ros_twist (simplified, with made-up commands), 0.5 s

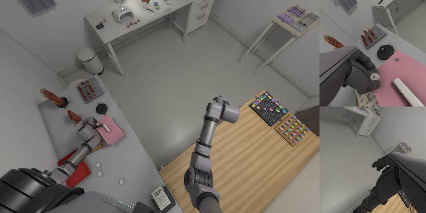R 597 -185 315, 0 0 -100, 100 0 0, 96, tips 15 -12 123, 26 105 124, 5 106 125, -16 106 122, -40 102 103. L 236 534 132, 0 0 -100, -56 -83 0, 16, tips 15 -29 124, 22 -59 126, 5 -60 125, -12 -41 59, -27 -38 54. Base. Camera 212 21 1052, 34 14 -93, 38 -93 0

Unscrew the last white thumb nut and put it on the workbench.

right_twist: {linear: {x: 0.000, y: 0.000, z: 0.000}, angular: {x: 0.00, y: 0.00, z: 0.00}}
right_gripper: {position: 0.096}
right_thumb: {thumb_x: 0.000, thumb_y: 0.000, thumb_z: 0.000}
right_index: {index_x: 0.000, index_y: 0.000, index_z: 0.000}
right_middle: {middle_x: 0.000, middle_y: 0.000, middle_z: 0.000}
right_ring: {ring_x: 0.000, ring_y: 0.000, ring_z: 0.000}
right_little: {little_x: 0.000, little_y: 0.000, little_z: 0.000}
left_twist: {linear: {x: -0.004, y: 0.003, z: 0.000}, angular: {x: 0.00, y: 0.00, z: 1.95}}
left_gripper: {position: 0.001}
left_thumb: {thumb_x: 0.000, thumb_y: -0.002, thumb_z: -0.001}
left_index: {index_x: 0.000, index_y: 0.002, index_z: -0.002}
left_middle: {middle_x: 0.000, middle_y: 0.000, middle_z: 0.000}
left_ring: {ring_x: 0.000, ring_y: -0.002, ring_z: -0.003}
left_little: {little_x: 0.000, little_y: -0.003, little_z: -0.004}
cmd_vel: {linear: {x: 0.000, y: 0.000}, angular: {z: 0.000}}
